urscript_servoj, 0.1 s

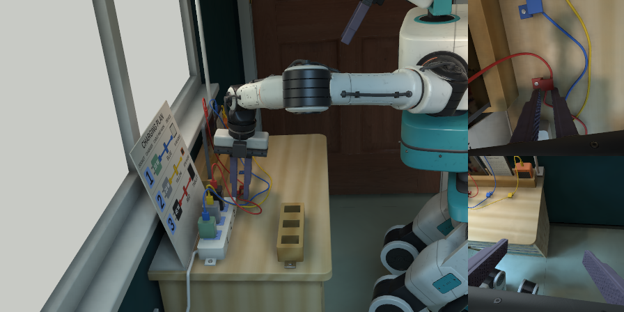R joints 118 81 -65 137 -65 95 -125, 326 -250 277, 46 23 -85, 19 -97 -16, 128. L joints 110 44 -122 98 96 -67 -27, 509 255 14, 11 3 -99, -97 -22 -12, 19. Torso joints 236. Camera 34 1361 709, 36 -82 -44, -93 -35 -10
servoj([2.0521, 1.4103, -1.1266, 2.3863, -1.1290, 1.6580, -2.1804]) # right
rq_move(0) # right
servoj([1.9135, 0.7697, -2.1376, 1.7084, 1.6706, -1.1702, -0.4761]) # left
rq_move(218) # left
set_torso([0.236])

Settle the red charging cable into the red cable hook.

servoj([2.0520, 1.4095, -1.1267, 2.3854, -1.1290, 1.6581, -2.1802]) # right
servoj([1.9121, 0.7698, -2.1386, 1.7091, 1.6684, -1.1678, -0.4746]) # left
rq_move(255) # left
